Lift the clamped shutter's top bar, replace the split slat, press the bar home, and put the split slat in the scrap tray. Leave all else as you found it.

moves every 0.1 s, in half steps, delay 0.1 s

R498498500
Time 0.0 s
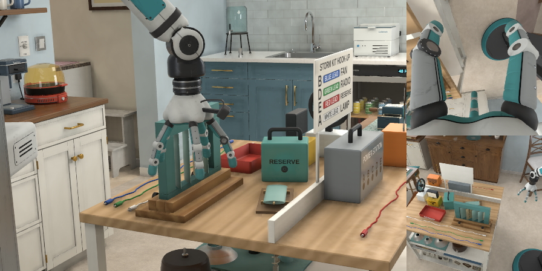C512 R490588590500600500400500509158t500410647i585472647m553573647r447573647l415472647e418455573

Ri502499499l498499499
Ri510497495l490497495
Ri519494489l481494489
Ri518494489l482494489
Ri516495489l484495489
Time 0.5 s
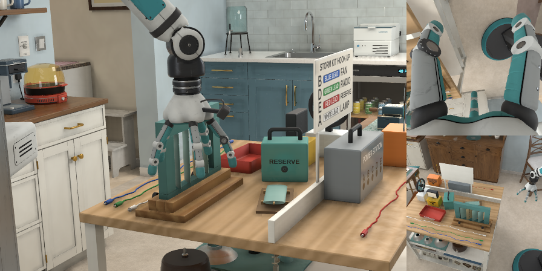C512 R490588590500600500400500509158t500410647i598468640m553573647r447573647l402468640e418455573

Ri512496491l488496491
hold
hold
R498500504
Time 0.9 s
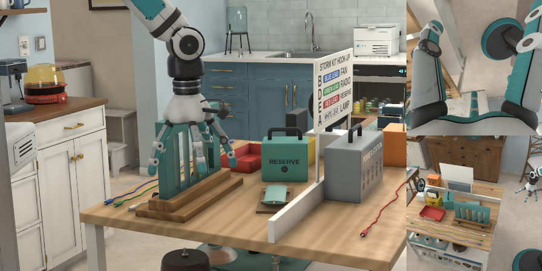C512 R490588590500600500400500509158t500410647i613463629m553573647r447573647l387463629e418455573

R490496521500502500500t500504500m498497500r502497500
R482494543500506500500t500507500m496494500r504494500
R477492562500508500500t500510500m494492500r506492500
R472490572500508500500t500510500m494492500r506492500
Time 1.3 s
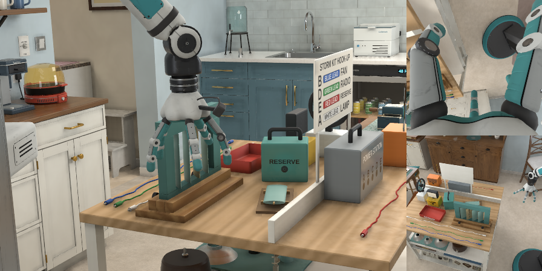C512 R488587597500600500401500512153t500416647i613463629m550568647r450568647l387463629e417455574

R475490564500508500500t500509500m494492500r506492500
R482492547t500507500m494492500r506492500
R492496525502502500500t500505500m494491500r506491500
Rt500505500m494491500r506491500
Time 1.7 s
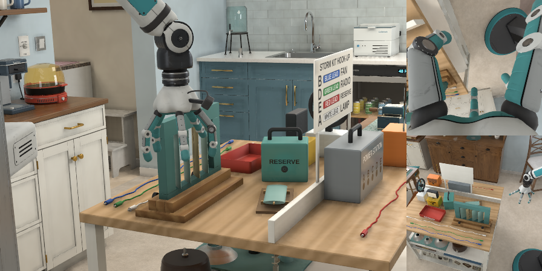C512 R483586609500600499401500516128t500427647i613463629m542558647r458558647l387463629e415454578

Rt500506500m494491500r506491500
R498498498t500507500m493491500r507491500
Rt500508500m493491500r507491500
Rt500508500m493491500r507491500
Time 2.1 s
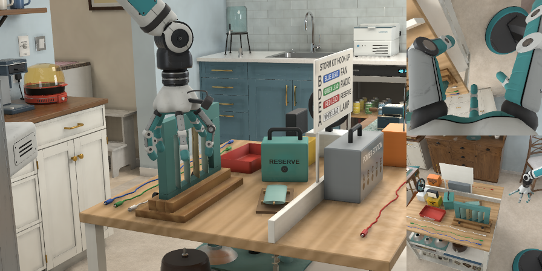C512 R483586610500600500401500516106t500434647i613463629m534547647r466547647l387463629e415455579

R498498498t500508500m493491500r507491500
Rt500508500m493491500r507491500
Rt500508500m493490500r507490500
R498498500t500509500m493490500r507490500
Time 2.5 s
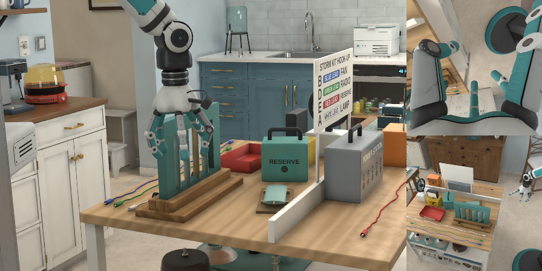C512 R483586609500600500401500516081t500445647i613463629m526537647r474537647l387463629e414454579

Rt500510500m493490500r507490500
Rt500511500m497495500r504495500
Rt500512499m497496499r503496499
Rt500511499
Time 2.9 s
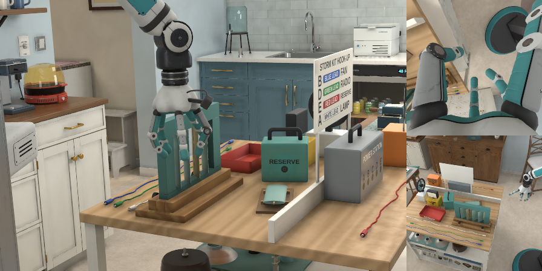C512 R483585609500600500401500516057t500457647i613463629m520527647r481527647l387463629e414454579

Rt500503499r501498499
Rt500507497i499501501m494492497r505493497l501501501 B506497500
Rt500500501i500500499m500499500r500499500l500500499 B515491500
Rt500502501i500500499l500500499 B526485500
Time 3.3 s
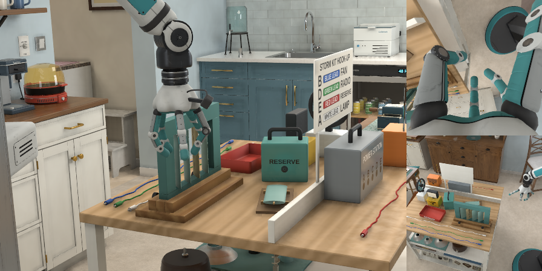C512 R484585610500600501401500516044t500466645i612464630m516522645r484523645l388464630e415454579

Rt500501502 B535480500
Rt500503499i501500500m499499500r501499500l499500500 B542476500
Rt500511495i499500502m494492496r506492496l501500502 B547473501
Rt500501500i500500501m500501500r500501500l500500501 B549471501
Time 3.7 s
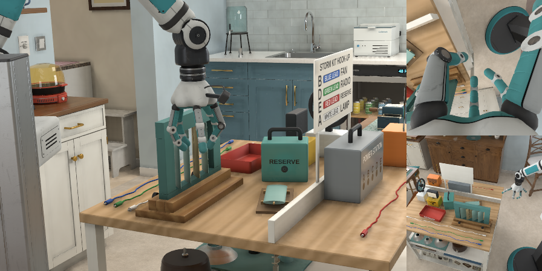C512 R495585626500600500401500516044t500468646i613463628m517523646r483523646l387463628e424454593

Rm502503501r498503501 B548472500
Rt500496503 B545474500
B540477500
B532481500
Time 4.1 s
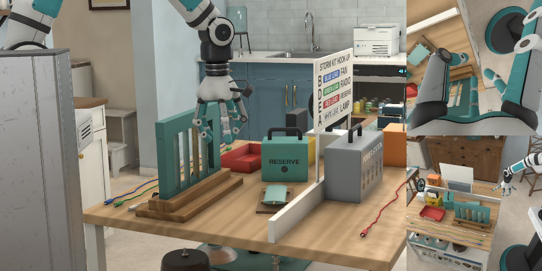C512 R509586646500600500401500516045t500469647i612464630m518524646r482524646l388464630e438454612

B523487500
B512493500
hold
hold
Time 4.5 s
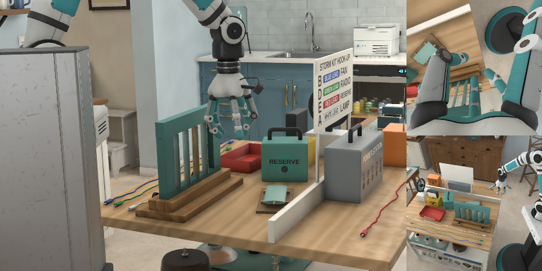C512 R514586654500600500401500516045t500469647i612464630m518525646r482525646l388464630e445454622

hold
hold
hold
hold
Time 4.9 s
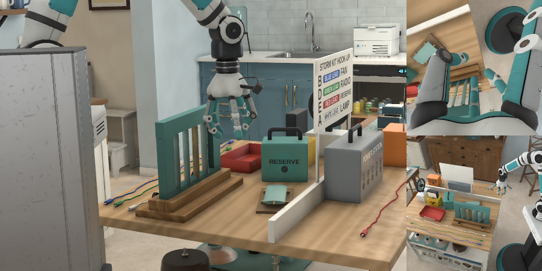C512 R514585653500600500401500516045t500469647i612464630m518525646r482525646l388464630e445454622

hold
hold
R490494523500502500500
R480492551500506500500
R472488574500510500500
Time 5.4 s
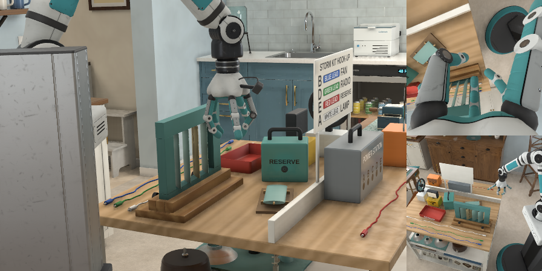C512 R513585657500600500402500517045t500469647i612464630m518525646r482525646l388464630e444454624

R467486590500512500500
R464484597500512500500
R462484599500512500500
R462484599502512500500
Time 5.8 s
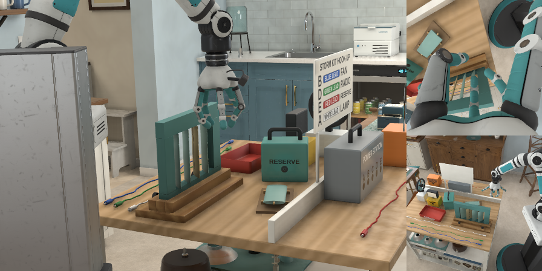C512 R507582674500600500403500525045t500469647i612464630m518525646r482525646l389464630e442455629

R464484599502512500500
R464484597500512500500
R464484597500512500500
R464486599502512500500
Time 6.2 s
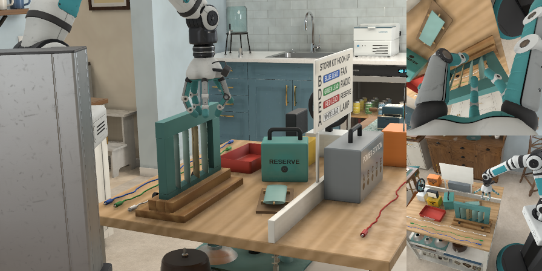C512 R499579696501600499406501534045t500469647i612464630m518525646r482525646l388464630e441457637

R464488597502512500500
R466490596502510500500
R466494592502510500500
R474496574502508500500
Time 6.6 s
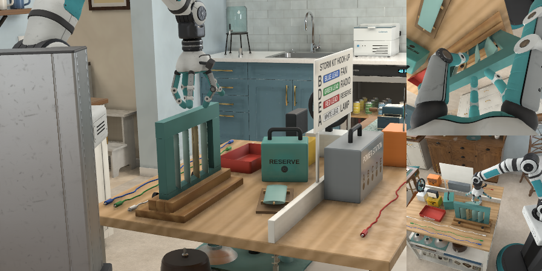C512 R491577718501600499409501542045t500469647i612464630m518525646r482525646l389464630e440461647

R482498551502506502500
R490498523
R496498506
hold
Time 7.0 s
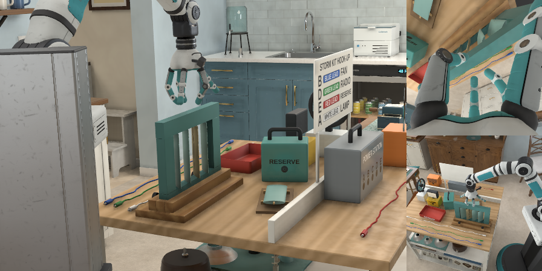C512 R487577730500600499411500546045t500469647i612464630m518525646r482525646l389464630e440465654

hold
hold
hold
R502498496
hold
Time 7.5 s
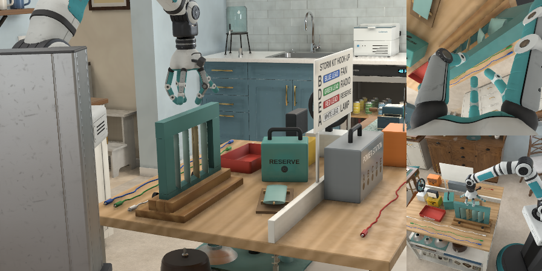C512 R487577731500600500411500546045t500469647i612464630m518525646r482525646l389464630e440465654

hold
hold
R500522498
R500544498
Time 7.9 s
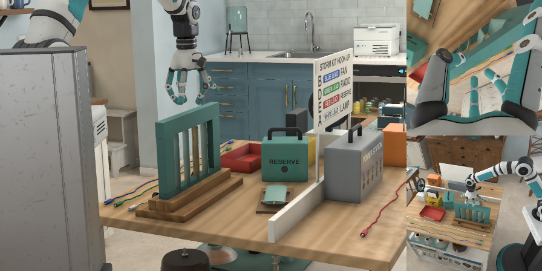C512 R487577730500600500411500546045t500469647i612464630m518525646r482525646l388464630e440465654

R498548498500500498500
R498538500
R498534498
R500530496
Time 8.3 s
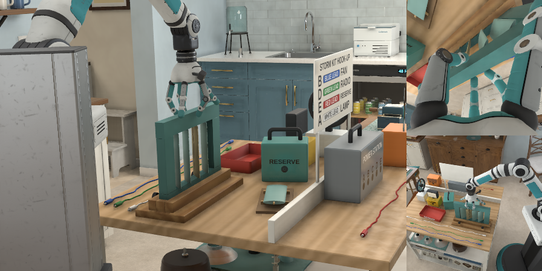C512 R487587731501600500411501546045t500469647i612464630m518525646r482525646l389464630e442468657

R500518496
hold
hold
hold
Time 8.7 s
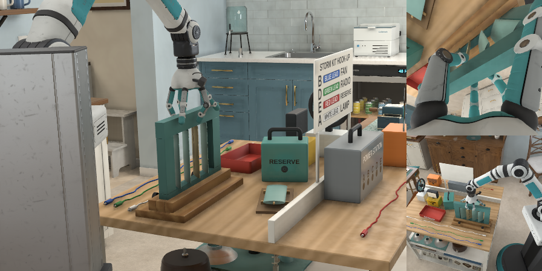C512 R487590730501600500411501546045t500469647i612464630m518525646r482525646l389464630e443470659

hold
Rt500502500m499499501r501499501
Rt500505500m497497501r502497501
Rt500505500m497496500r503496500
Rt500505500m496495500r504495500
Rt500505500m496495500r504495500
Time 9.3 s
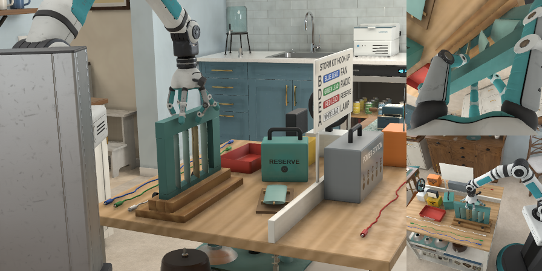C512 R487590730501600500411501546039t500473647i612464630m516522647r483523647l389464630e443470659

Rt500505500m497495500r503495500
Rt500505500m500499499r500499499
hold
Rt500512494i499500500m492489494r508489494l501500500
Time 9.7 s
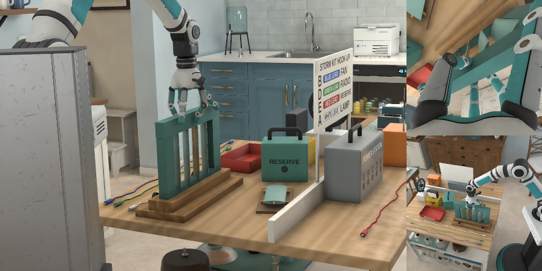C512 R487590730501600500411501546031t500478647i612464630m514520648r486520648l389464630e443470659

R500498498t500523485i497501502m485479487r515479487l503501502
Rt500530477i495502505m481473480r519473480l505502505
Ri495502504r517474481l505502504
Rt500530478i496501503m485474482r515475482l504501503
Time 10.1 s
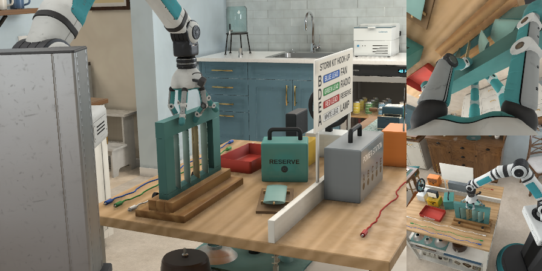C512 R487591730501600500411501546025t500481646i606466636m510518646r490518646l394466636e443470659

R500490498i496501503m486474482l504501503
R500484498i495502504r513474482l505502504
R500480498
R500484498i498501501m487474482l502500501
R500478498
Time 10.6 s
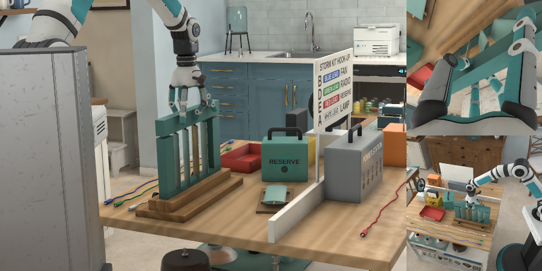C512 R487588730501600500411501546024t500481646i600468640m510518646r490518646l400468640e442469658

R500466498
R500446498
R502436494m488473482r512474483l497499498
R522468474500496500500
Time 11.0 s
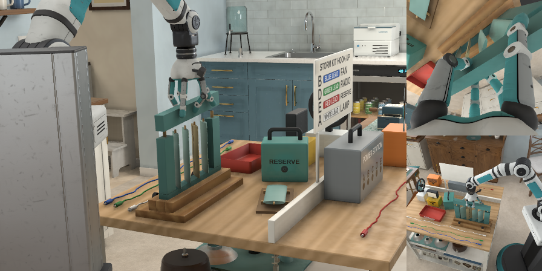C512 R487582730501600500411501546024t500481646i595469643m510518646r490518646l404468643e441466655

R544512453500492502500
R555548442500490502500r511473483
R555568440500490500500
R551578444500490500500
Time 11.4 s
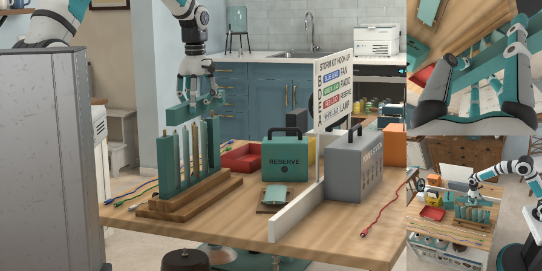C512 R495582722500600500409500542024t500480646i595470643m510518646r490518646l403468642e444466652

R546584450500490500500m490473482r511473482
R542588455500490498500
R537592459500490498500
R533594463500490498500
